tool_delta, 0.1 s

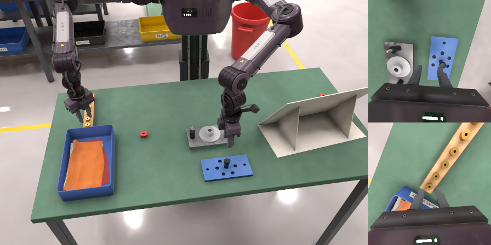R -442 936 952, 0 100 0, 67 0 74, 32. L 155 892 777, 0 100 1, 14 1 -99, 40. Base. Camera 1872, -1 72 70, 100 1 0

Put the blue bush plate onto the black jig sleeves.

R500500500 L492534513499500500500 B500500500
